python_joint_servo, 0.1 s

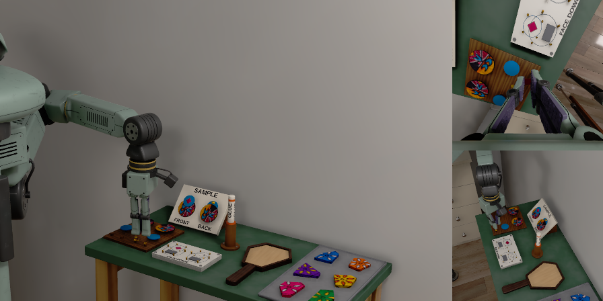R joints -41 109 75 133 66 88 -27, 510 -163 54, 0 0 -100, -92 -39 0, 11. Torso joints 618. Camera -756 -1289 757, 78 55 -29, 58 -81 3
arm.servo_j([-0.721, 1.894, 1.311, 2.325, 1.160, 1.535, -0.469])
arm.gripper.move(0.011)
torso.move(0.618)

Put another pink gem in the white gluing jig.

arm.servo_j([-0.653, 1.899, 1.329, 2.286, 1.169, 1.532, -0.735])
arm.gripper.move(0.010)
